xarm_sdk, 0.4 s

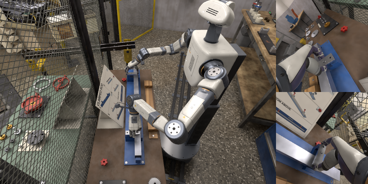R 503 -298 90, -1 0 -100, 100 0 -1, 87, tips 15 -2 124, 23 100 126, 6 99 125, -10 42 56, -22 41 51. L 502 302 89, -1 1 -100, 2 -100 -1, 24, tips 15 -27 124, 23 -66 125, 6 -66 125, -10 -43 56, -22 -42 51. Base. Camera 485 804 985, -2 -69 -72, -100 2 1
right.set_servo_cartesian([503.3, -298.1, 89.7, -179.5, 0.3, 90.2])
right.set_gripper_position(768)
right.move_thumb(15.5, -2.4, 124.5)
right.move_index(23.3, 99.9, 125.9)
right.move_middle(6.2, 98.9, 125.3)
right.move_ring(-9.9, 42.0, 56.1)
right.move_little(-21.6, 41.4, 50.8)
left.set_servo_cartesian([501.8, 302.1, 88.9, -179.7, 0.3, 1.1])
left.set_gripper_position(217)
left.move_thumb(15.2, -26.7, 124.0)
left.move_index(22.9, -66.1, 125.2)
left.move_middle(6.3, -66.2, 124.8)
left.move_ring(-9.8, -43.1, 55.7)
left.move_little(-21.7, -41.7, 50.8)
base.move(0.0, 0.0, 0.0)

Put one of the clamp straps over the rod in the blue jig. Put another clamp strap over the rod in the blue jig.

right.set_servo_cartesian([502.6, -297.6, 83.7, -179.5, 0.2, 90.2])
right.set_gripper_position(639)
right.move_thumb(15.7, 23.5, 124.7)
right.move_index(22.5, 89.6, 127.8)
right.move_middle(5.8, 83.0, 125.1)
right.move_ring(-10.1, 42.2, 55.9)
right.move_little(-21.3, 41.5, 50.7)
left.set_servo_cartesian([501.6, 303.0, 82.6, -179.7, 0.3, 1.1])
left.set_gripper_position(84)
left.move_thumb(17.0, -49.2, 116.5)
left.move_index(21.4, -53.0, 121.2)
left.move_middle(5.9, -55.4, 120.5)
left.move_ring(-9.9, -43.3, 55.5)
left.move_little(-21.1, -40.9, 51.4)
base.move(-0.1, -0.1, 0.0)
